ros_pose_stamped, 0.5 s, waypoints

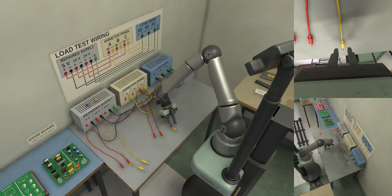R 365 46 845, -50 3 -87, -7 -100 0, 26. Base. Camera -112 799 1868, 51 -54 -67, -73 -68 -1
pose: {position: {x: 0.3650, y: 0.0457, z: 0.8453}, orientation: {x: -0.965, y: 0.034, z: 0.260, w: 0.008}}
gripper: {position: 0.0257}
base: {forward: 0.0000, left: 0.0000, turn_left: 0.000}

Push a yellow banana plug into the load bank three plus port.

pose: {position: {x: 0.3564, y: 0.0465, z: 0.8167}, orientation: {x: -0.965, y: 0.034, z: 0.259, w: 0.009}}
base: {forward: 0.0000, left: 0.0001, turn_left: 0.000}
